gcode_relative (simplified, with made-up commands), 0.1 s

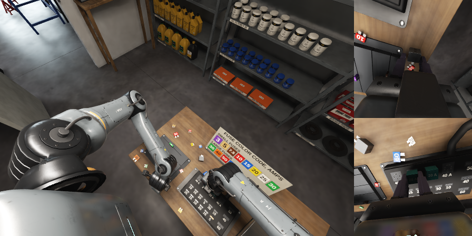R 362 16 74, 0 0 -100, 19 -98 0, 27. L 169 151 20, 0 0 -100, -95 -33 0, 39. Base. Camera 196 55 893, 27 40 -88, 84 -55 0

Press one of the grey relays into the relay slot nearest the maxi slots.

T1 G91 G1 X-0.2 Y-0.4 Z-1.2 A0.0 B0.0 C0.0 S0.0
